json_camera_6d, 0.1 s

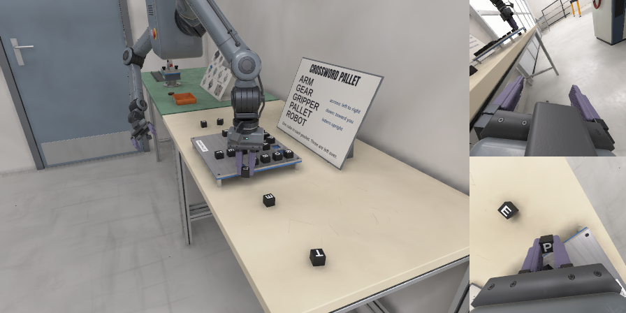R 32 37 864, 1 90 44, -99 -5 13, 24. L -421 -78 1416, 43 56 -70, -75 66 6, 94. Base. Camera 1324, -2 -89 -45
{"right": {"position": [0.032, 0.037, 0.864], "rotation": [-0.134, 0.439, -0.889, -0.991, -0.047, 0.126], "gripper": 0.024}, "left": {"position": [-0.421, -0.078, 1.416], "rotation": [-0.498, -0.501, -0.708, -0.752, 0.656, 0.064], "gripper": 0.094}, "base": [0.000, 0.000, 0.000]}

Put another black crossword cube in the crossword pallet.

{"right": {"position": [0.051, -0.003, 0.883], "rotation": [0.231, 0.433, -0.871, -0.973, 0.116, -0.200], "gripper": 0.015}, "left": {"position": [-0.421, -0.079, 1.416], "rotation": [-0.497, -0.500, -0.709, -0.752, 0.656, 0.064], "gripper": 0.094}, "base": [0.000, 0.000, 0.000]}
